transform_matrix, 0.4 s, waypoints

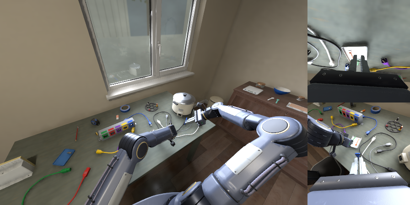R 457 -431 213, 40 58 -71, 82 -57 0, 4. L 525 -228 47, 51 19 -84, -35 94 0, 11. Base. Camera 55 -32 772, 76 -26 -60, -33 -94 0
right matrix: 0.408 0.818 0.404 0.457 0.576 -0.575 0.581 -0.431 0.708 -0.004 -0.706 0.213; gripper: 0.004
left matrix: -0.784 -0.349 0.514 0.525 -0.291 0.937 0.192 -0.228 -0.549 0.001 -0.836 0.047; gripper: 0.011
base: 0.000 0.000 0.000

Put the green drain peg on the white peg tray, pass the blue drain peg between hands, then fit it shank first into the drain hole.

right matrix: 0.411 0.817 0.405 0.457 0.574 -0.577 0.581 -0.431 0.708 -0.006 -0.706 0.213; gripper: 0.000
left matrix: -0.789 -0.339 0.512 0.526 -0.286 0.941 0.181 -0.230 -0.543 -0.004 -0.840 0.022; gripper: 0.000
base: 0.000 -0.001 0.000
